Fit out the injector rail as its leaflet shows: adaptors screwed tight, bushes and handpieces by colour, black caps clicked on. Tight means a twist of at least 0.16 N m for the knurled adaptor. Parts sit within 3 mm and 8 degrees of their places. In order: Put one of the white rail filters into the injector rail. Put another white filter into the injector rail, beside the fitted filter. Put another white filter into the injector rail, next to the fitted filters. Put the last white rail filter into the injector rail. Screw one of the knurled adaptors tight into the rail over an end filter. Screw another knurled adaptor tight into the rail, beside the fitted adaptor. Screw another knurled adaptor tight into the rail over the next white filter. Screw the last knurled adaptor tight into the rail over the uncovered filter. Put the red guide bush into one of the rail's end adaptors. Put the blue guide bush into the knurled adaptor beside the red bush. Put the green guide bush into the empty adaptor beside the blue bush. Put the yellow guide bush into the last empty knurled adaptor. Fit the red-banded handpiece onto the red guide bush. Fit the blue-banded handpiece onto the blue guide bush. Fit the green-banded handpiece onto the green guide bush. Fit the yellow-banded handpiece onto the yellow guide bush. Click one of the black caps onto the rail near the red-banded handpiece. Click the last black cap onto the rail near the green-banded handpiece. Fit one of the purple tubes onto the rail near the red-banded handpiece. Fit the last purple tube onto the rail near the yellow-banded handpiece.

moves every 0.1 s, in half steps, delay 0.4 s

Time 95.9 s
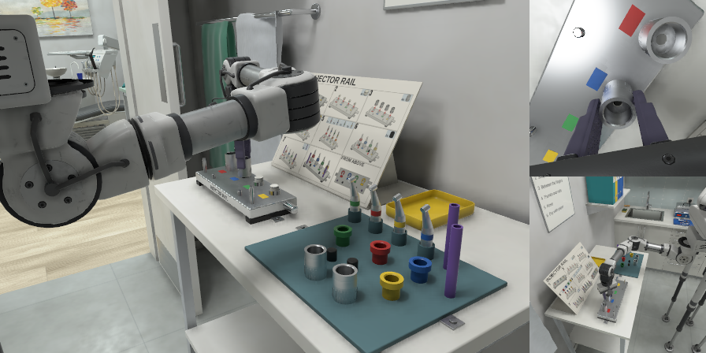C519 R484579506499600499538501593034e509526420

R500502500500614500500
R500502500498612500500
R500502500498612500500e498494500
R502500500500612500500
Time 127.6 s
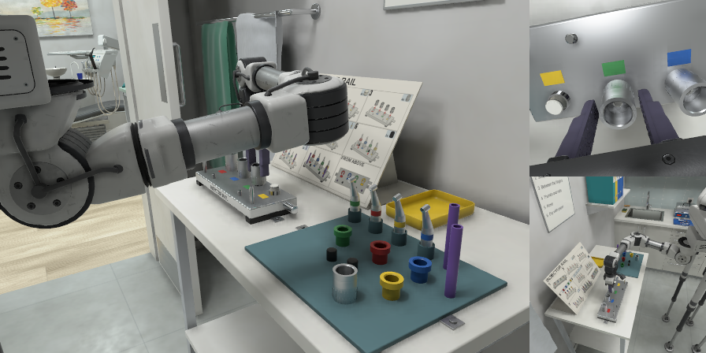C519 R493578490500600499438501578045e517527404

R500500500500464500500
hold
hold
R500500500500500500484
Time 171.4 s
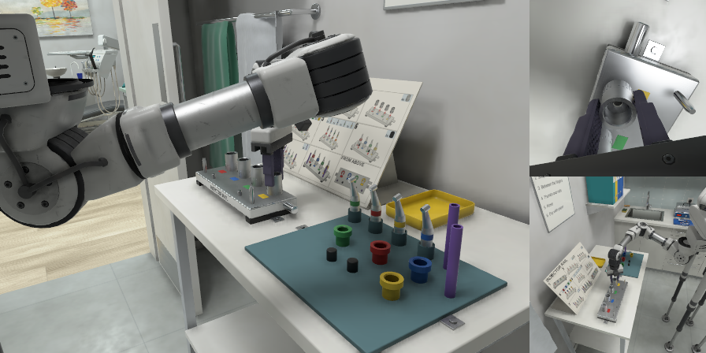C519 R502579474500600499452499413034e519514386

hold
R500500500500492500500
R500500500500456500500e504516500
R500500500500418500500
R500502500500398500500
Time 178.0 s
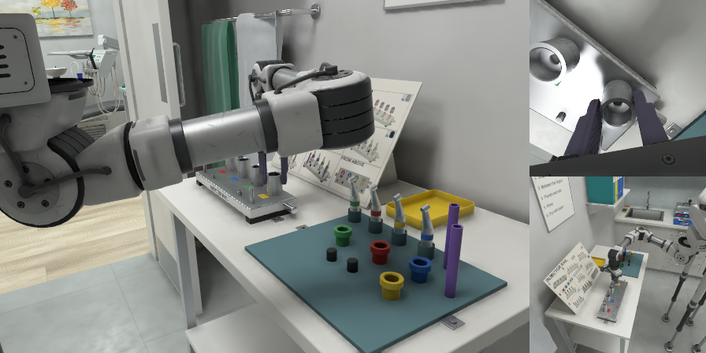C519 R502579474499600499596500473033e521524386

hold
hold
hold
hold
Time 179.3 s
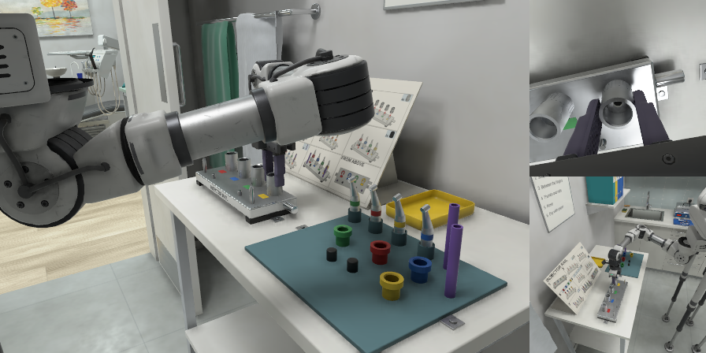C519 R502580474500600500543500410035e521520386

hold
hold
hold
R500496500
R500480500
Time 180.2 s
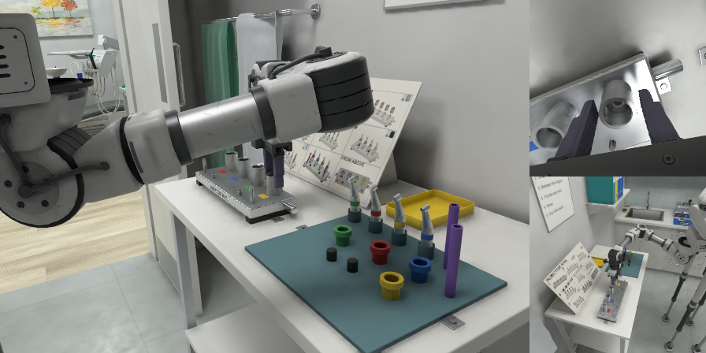C519 R502579474500600499532500405045e520519386

R537474440
R547494423e507510419
R551508417
R554514413
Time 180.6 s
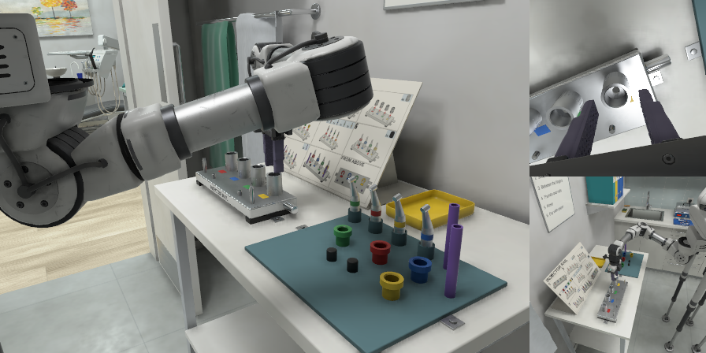C519 R503569473500600500532500405045e519514384

R554514413
R552514413
R552516415
R554516415
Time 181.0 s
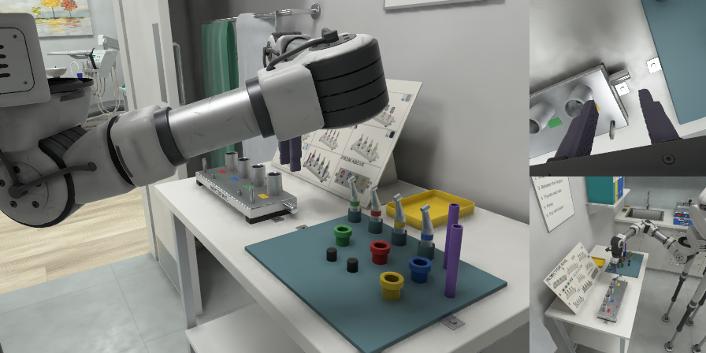C519 R512567458500600500532500405045e520514369

R552516415500498500500
R552514413
R552516413
R552518415498500500500e474522440
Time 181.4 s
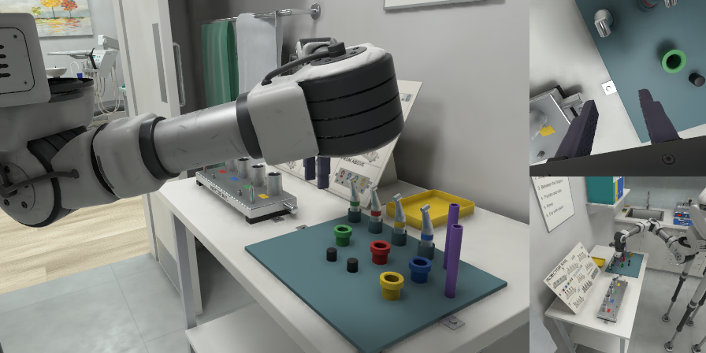C519 R523570439500600500532500405045e518517350

R551522421
R540528438
R526532457
R512526479
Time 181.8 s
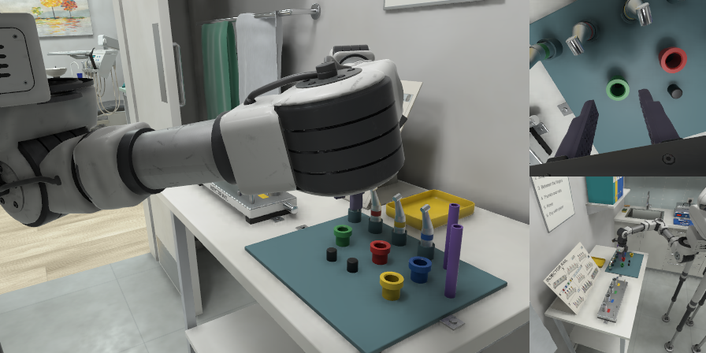C519 R535573421500600500533500406045e513520334

R503518492
hold
hold
hold
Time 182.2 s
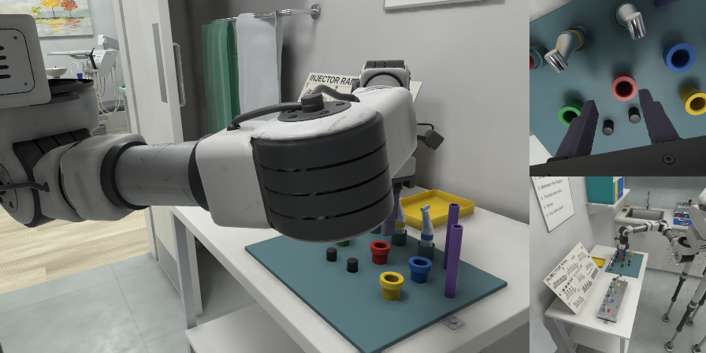C519 R543579407499600500533500406045e508525325

R502512500
R502524500
R500528500
R498526500
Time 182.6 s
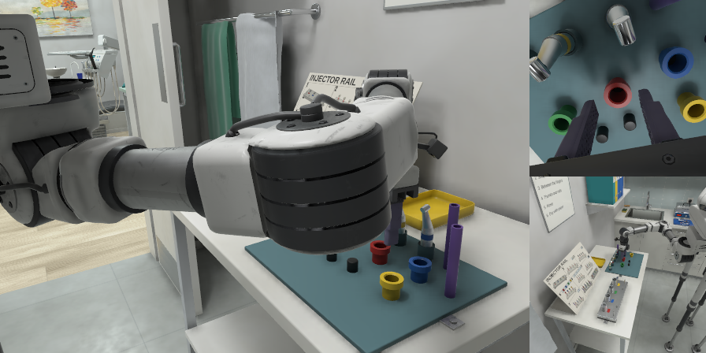C519 R543581406499600500533500406045e508526324

R500516500
hold
hold
R500500500500500500482
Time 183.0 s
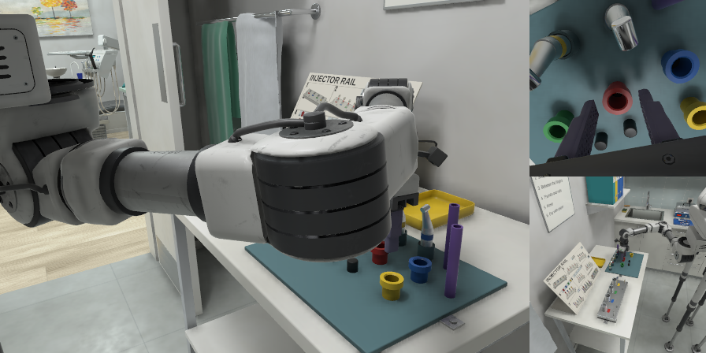C519 R544585406499600499533500406045e508528324

hold
hold
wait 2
R500500500500500500492
R498496500
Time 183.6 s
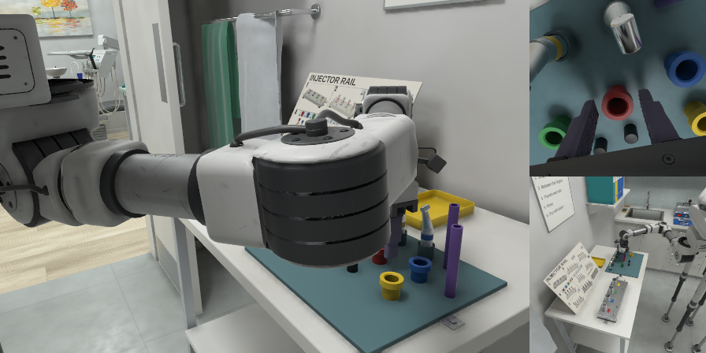C519 R544587406500600500533500406045e508529324

R496478504
R493458513500500500504
R479446538500498500500
R462446566500496500500
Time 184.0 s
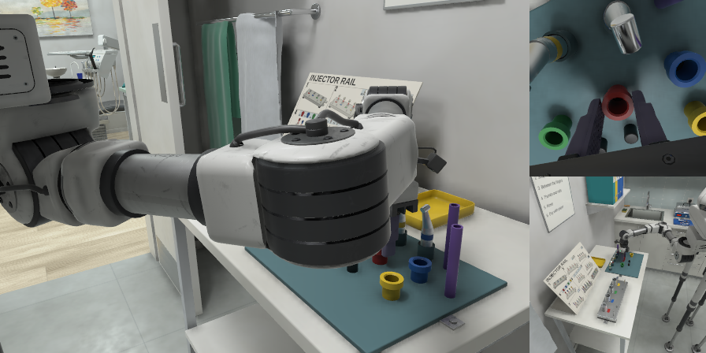C519 R544587406500600500533500406032e508529324

R451454583500494500500
R448464589500492500500
R444472594500492500500
R444474594500494500500e527484580
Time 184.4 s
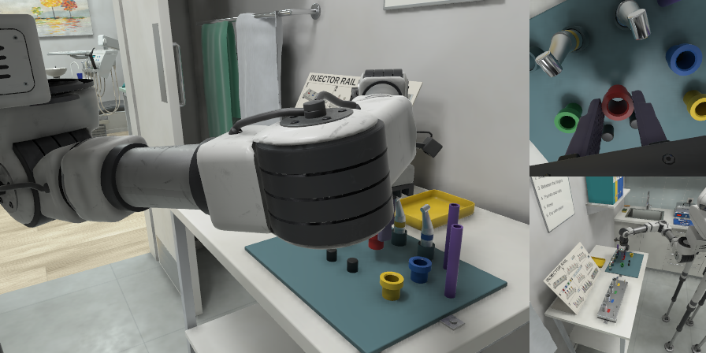C519 R542579410500600500534500406032e509525326

R444474594500494502500e526490584
R446474593500494502500e520484589
R445476596502494500500e514482589
R443478596502494500500
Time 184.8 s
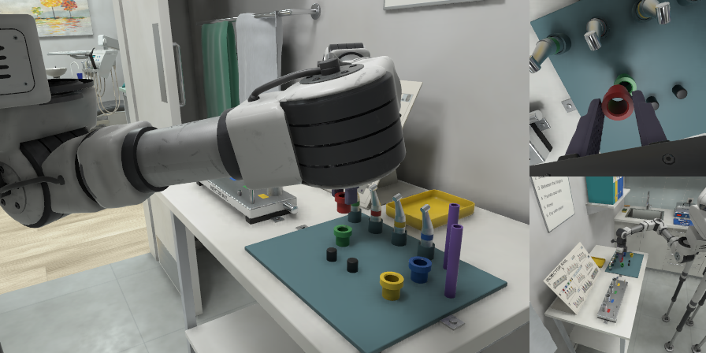C519 R531571428500600499539499408032e515519340

R445480596500494500500
R444482594500492500500
R445488596502492500500
R445490596502494500500
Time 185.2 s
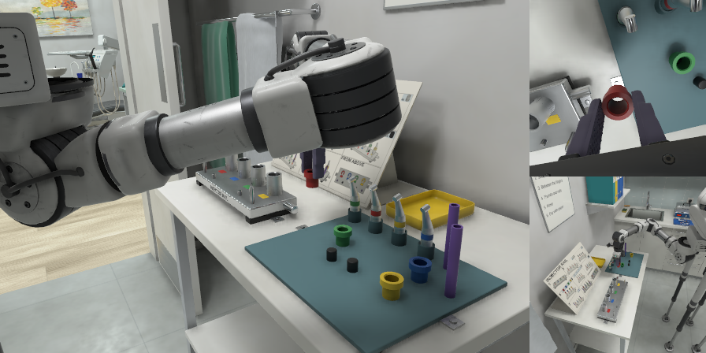C519 R519566448500600499543499410031e520515359

R443494596500494500500
R443498596500494500500
R445500598502494500500
R445500598502494500500
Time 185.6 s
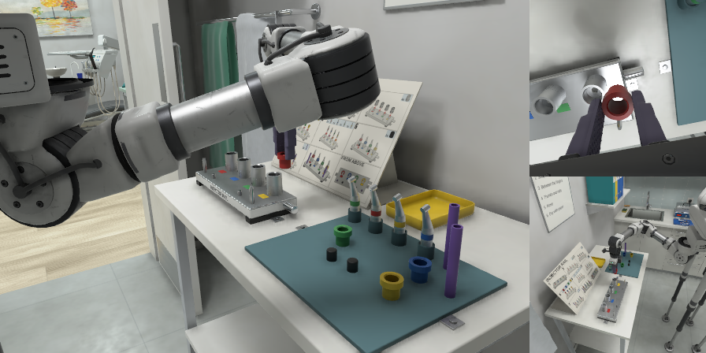C519 R507562469500600499547499412031e519512381

R443500596502492498500
R443500596502492498500
R445502596502494500500
R446506593500494500500
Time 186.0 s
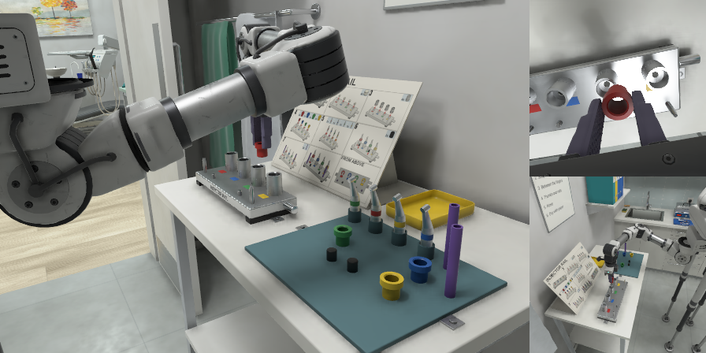C519 R495561489499600499551499414031e514511402

R455516578500494500500
R467524557
R485524532502498500500
R493520513
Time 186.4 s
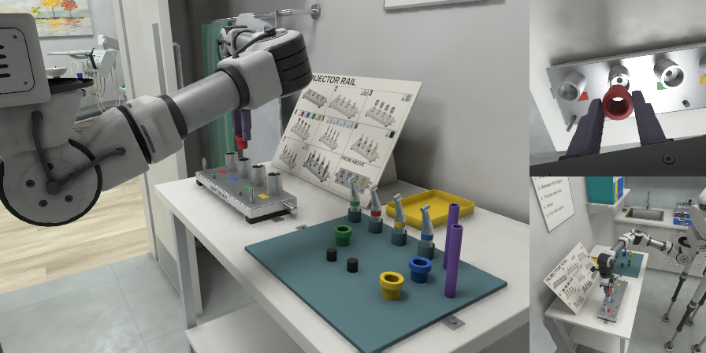C519 R483561510500600499555499417031e503512423

hold
hold
hold
hold
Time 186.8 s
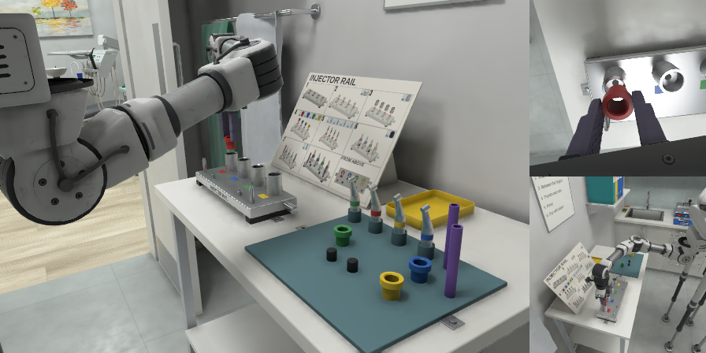C519 R475565523500600499558499419031e494515436

hold
R502502500
R502506498
R502510498
R502512500
R500512500
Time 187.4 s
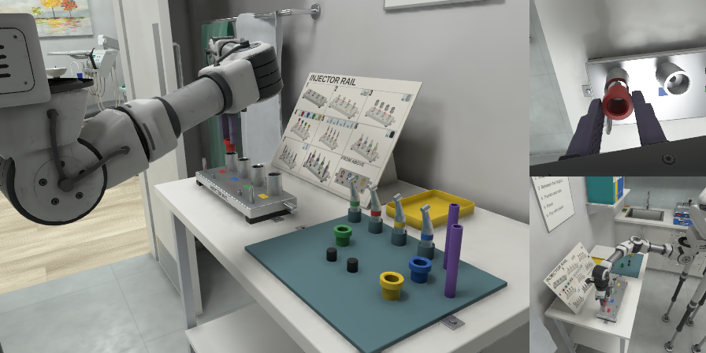C519 R475567523500600499558500419031e494516436

R500512500
R500514500
R500512500
R500512500
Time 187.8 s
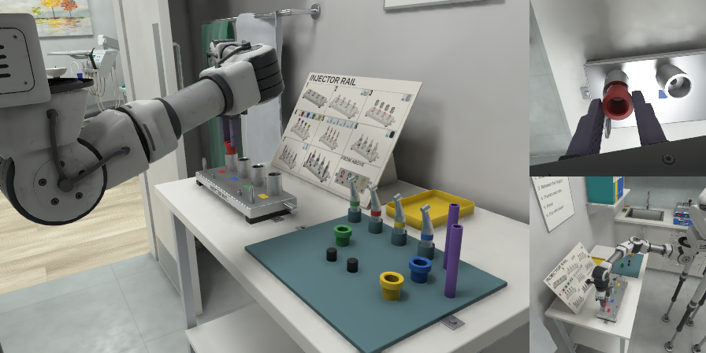C519 R475569523500600499558499419031e494517436

R500512500
R500512500
R500510500
R500508500
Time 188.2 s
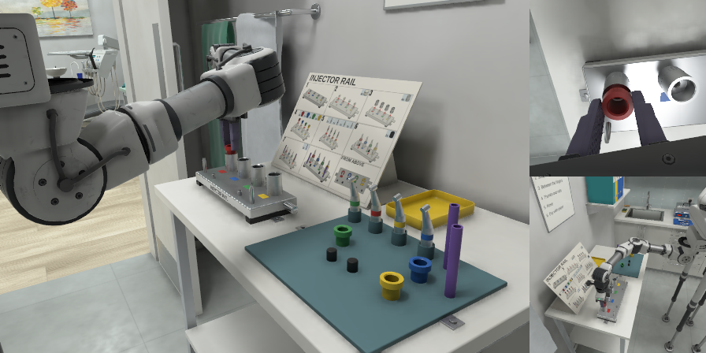C519 R475571523500600499558500419031e495518436

hold
hold
R500504500500500500515
hold
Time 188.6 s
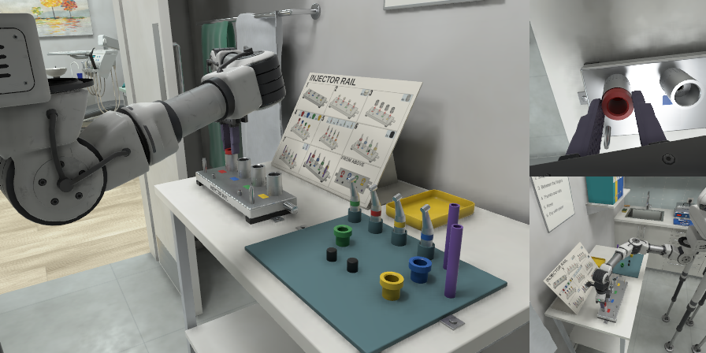C519 R475574523500600499558499419031e495519436

hold
hold
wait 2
R502488496
R505470491500502500500
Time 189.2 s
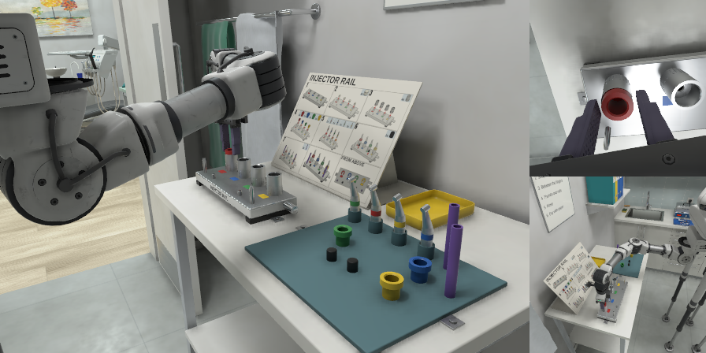C519 R475574523500600499558500419046e495519436

R516458474500506500500
R533460445500512500500e540482450
R549474421500516500500
R554488411500518500500
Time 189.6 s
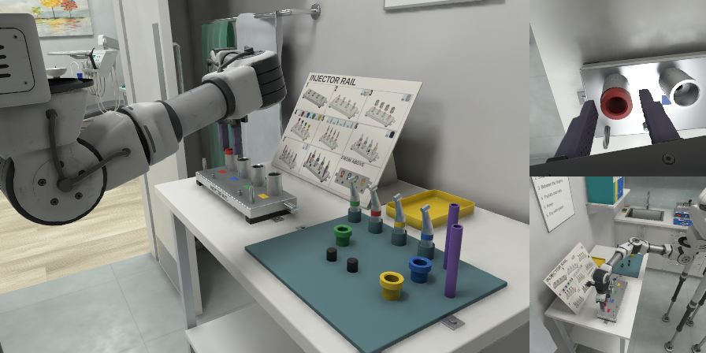C519 R476573522500600499558500419046e495519435

R556498408498520500500
R556502406498520500500
R558504406500520502500
R558502406500520502500
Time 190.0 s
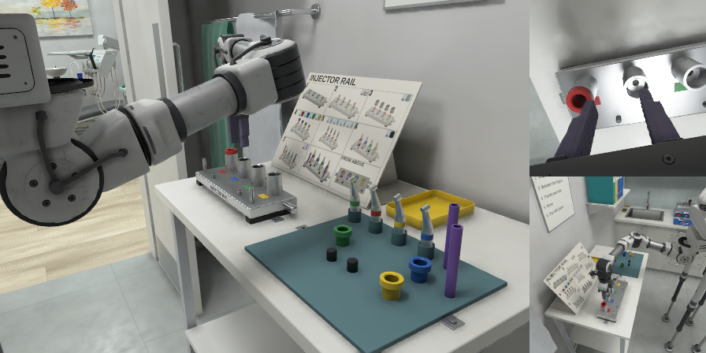C519 R483566510500600500550500414046e503515425

R556502406498520500500
R556504406498520500500
R556504406498520500500
R558504406498520500500
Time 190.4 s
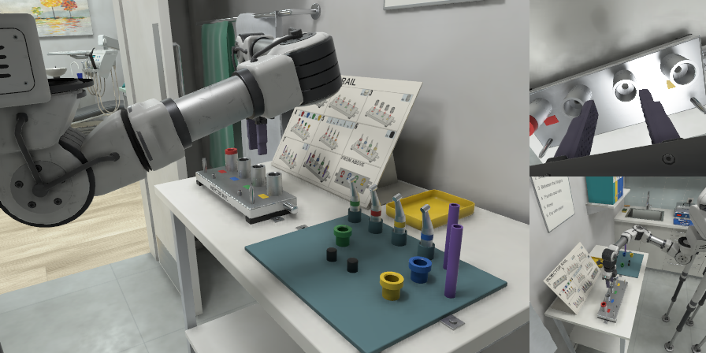C519 R495566490500600500537500407046e514513405

R556504408500520500500e507506403
R556504408500520500500e503510403
R556504406498520502500
R556502406498520500500
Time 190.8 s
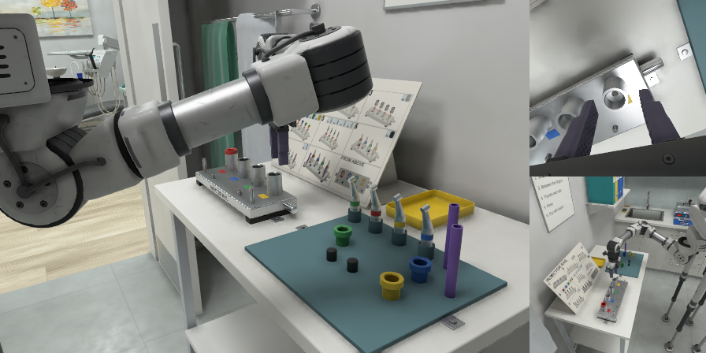C519 R507566470500600500523500403046e519512384

R556502406500520500500
R558502408500518500500
R558504408498518500500
R556504408498520500500
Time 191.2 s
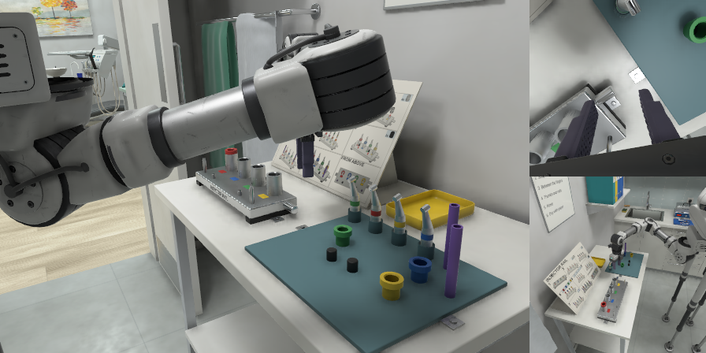C519 R519567450499600500508500400046e519513363

R556504406500520500500
R558504406500520500500
R558506406498520500500e472512440
R556508408498520500500e473514446
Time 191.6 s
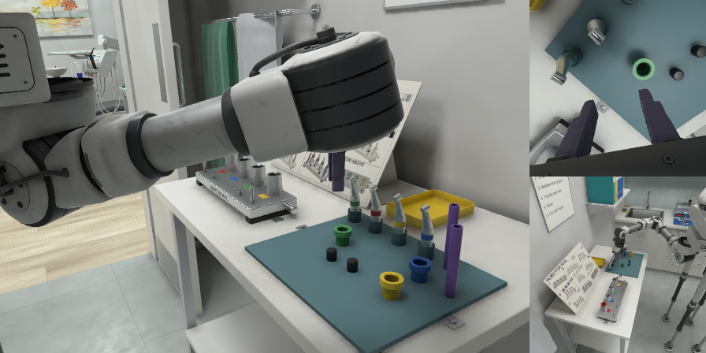C519 R531568431500600500494500400046e515513345

R554516409500520500500e471514448
R554526411500520498500e471518450
R545538425500516498500
R531548449498510500500
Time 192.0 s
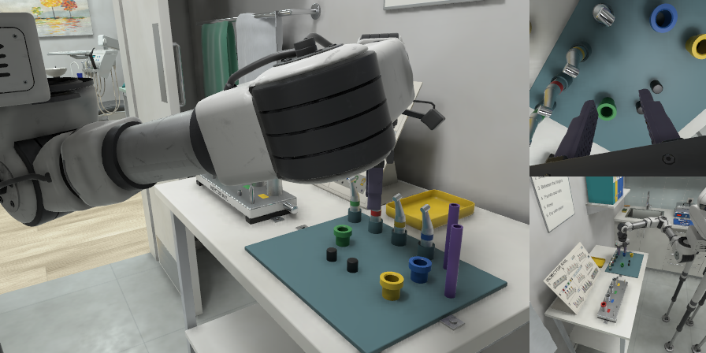C519 R543569411499600500479500402046e509515330

R518544474498504500500
R507530489500502500500
R502514496
hold
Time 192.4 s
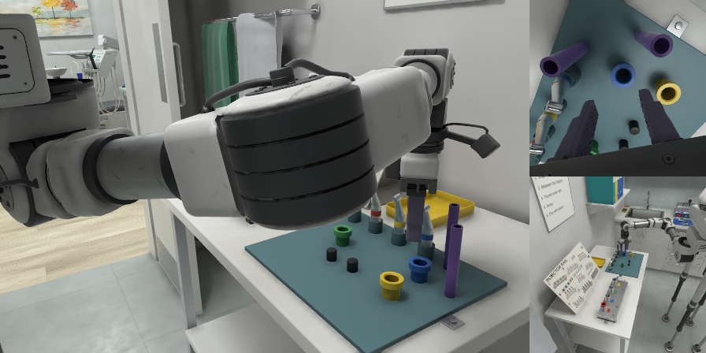C519 R553575394499600500466500406046e504519320

hold
hold
R500512502
R500524502
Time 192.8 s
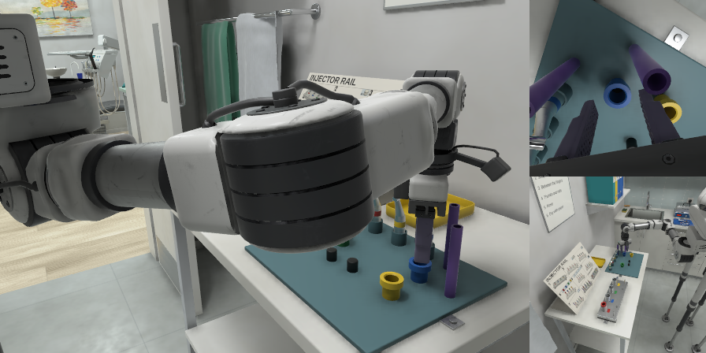C519 R555581391499600500465500406046e503523318

R498530502
R498526500
R500516498
hold
hold
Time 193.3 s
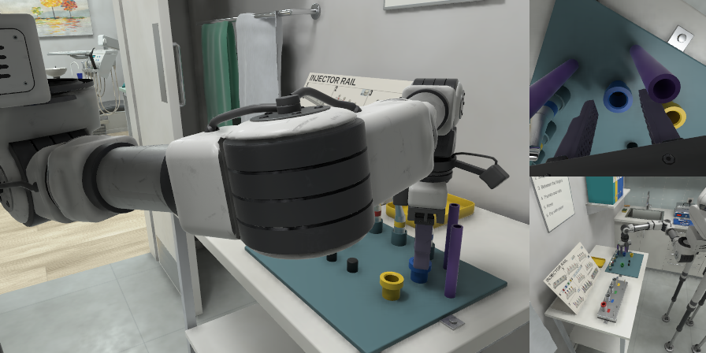C519 R555584392499600500465500406046e504524318

R500500502500500500481
hold
R500500500
hold
hold
